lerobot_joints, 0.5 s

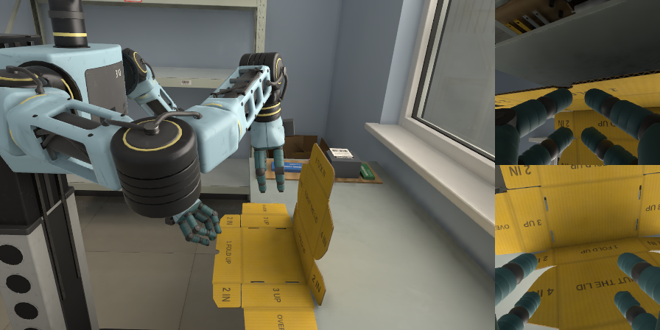R joints 81 34 -71 106 80 -96 -17, 472 -72 1040, 15 12 -98, 6 99 13, 64, tips 19 -40 131, 19 40 131, -19 40 131, -19 -41 131. L joints 27 43 -96 127 -31 -65 -9, 331 23 816, 72 -37 -58, 46 89 0, 9, tips 19 13 130, 19 -12 130, -19 -11 130, -19 11 130. Torso joints 720. Base. Camera 411 -719 1331, 1 92 -38, 100 0 3
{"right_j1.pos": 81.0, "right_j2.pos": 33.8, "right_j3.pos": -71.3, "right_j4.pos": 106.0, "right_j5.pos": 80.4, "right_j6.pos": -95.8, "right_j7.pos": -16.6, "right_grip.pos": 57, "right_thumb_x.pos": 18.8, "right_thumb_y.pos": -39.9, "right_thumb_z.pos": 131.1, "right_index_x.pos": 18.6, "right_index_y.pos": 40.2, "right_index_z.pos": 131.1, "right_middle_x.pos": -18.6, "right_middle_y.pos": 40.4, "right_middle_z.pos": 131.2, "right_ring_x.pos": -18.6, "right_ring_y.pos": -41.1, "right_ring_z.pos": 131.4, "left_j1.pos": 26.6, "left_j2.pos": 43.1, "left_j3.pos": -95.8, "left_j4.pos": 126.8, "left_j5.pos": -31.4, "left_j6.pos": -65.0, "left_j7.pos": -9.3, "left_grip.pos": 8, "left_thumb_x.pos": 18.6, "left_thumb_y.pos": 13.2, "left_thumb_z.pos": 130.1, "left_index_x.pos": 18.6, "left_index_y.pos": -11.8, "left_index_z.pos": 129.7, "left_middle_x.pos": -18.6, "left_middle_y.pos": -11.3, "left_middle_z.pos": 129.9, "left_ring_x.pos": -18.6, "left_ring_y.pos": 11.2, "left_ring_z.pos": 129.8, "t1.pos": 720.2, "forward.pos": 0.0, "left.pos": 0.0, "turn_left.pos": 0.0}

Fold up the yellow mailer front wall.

{"right_j1.pos": 72.3, "right_j2.pos": 24.1, "right_j3.pos": -82.0, "right_j4.pos": 89.5, "right_j5.pos": 70.9, "right_j6.pos": -85.9, "right_j7.pos": -25.0, "right_grip.pos": 53, "right_thumb_x.pos": 18.8, "right_thumb_y.pos": -38.2, "right_thumb_z.pos": 130.8, "right_index_x.pos": 18.6, "right_index_y.pos": 37.8, "right_index_z.pos": 130.9, "right_middle_x.pos": -18.6, "right_middle_y.pos": 37.8, "right_middle_z.pos": 131.0, "right_ring_x.pos": -18.6, "right_ring_y.pos": -38.2, "right_ring_z.pos": 131.1, "left_j1.pos": 18.0, "left_j2.pos": 47.3, "left_j3.pos": -99.3, "left_j4.pos": 118.7, "left_j5.pos": -53.4, "left_j6.pos": -62.8, "left_j7.pos": 7.7, "left_grip.pos": 11, "left_thumb_x.pos": 18.6, "left_thumb_y.pos": 14.2, "left_thumb_z.pos": 131.1, "left_index_x.pos": 18.6, "left_index_y.pos": -14.4, "left_index_z.pos": 130.8, "left_middle_x.pos": -18.6, "left_middle_y.pos": -14.1, "left_middle_z.pos": 131.0, "left_ring_x.pos": -18.6, "left_ring_y.pos": 15.2, "left_ring_z.pos": 130.9, "t1.pos": 720.1, "forward.pos": 0.2, "left.pos": -0.1, "turn_left.pos": 0.0}
